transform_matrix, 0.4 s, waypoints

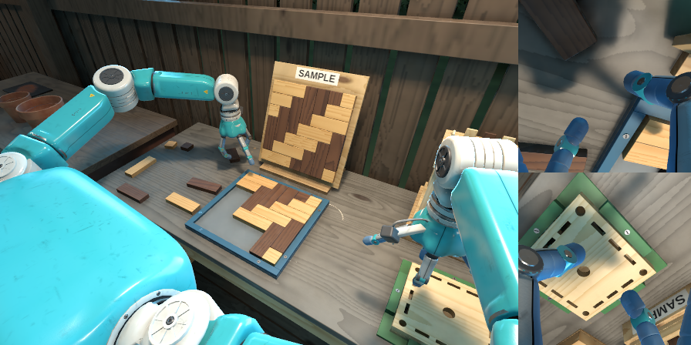R 392 -468 150, 0 1 -100, 100 8 0, 43, tips 0 -28 123, 93 0 112, 0 28 123, -94 0 110. L 577 116 63, 4 -4 -100, 94 -34 5, 43, tips 0 28 123, 96 0 108, 0 -28 123, -96 0 109. Base. Camera -3 -446 588, 62 50 -60, 61 -79 -4
right matrix: -0.078 0.997 -0.001 0.392 0.997 0.078 0.005 -0.468 0.005 0.000 -1.000 0.150; gripper: 0.043; thumb: 0.000 -0.028 0.123; index: 0.093 0.000 0.112; middle: 0.000 0.028 0.123; ring: -0.094 0.000 0.110
left matrix: 0.341 0.939 0.036 0.577 0.940 -0.340 -0.042 0.116 -0.027 0.048 -0.998 0.063; gripper: 0.043; thumb: 0.000 0.028 0.123; index: 0.096 0.000 0.108; middle: 0.000 -0.028 0.123; ring: -0.096 0.000 0.109
base: 0.000 0.000 0.000

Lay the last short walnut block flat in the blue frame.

right gripper: 0.042; index: 0.096 0.000 0.108; ring: -0.097 0.000 0.108
left matrix: 0.577 0.817 -0.006 0.615 0.817 -0.577 -0.006 0.174 -0.008 -0.001 -1.000 0.047; thumb: 0.000 0.027 0.123
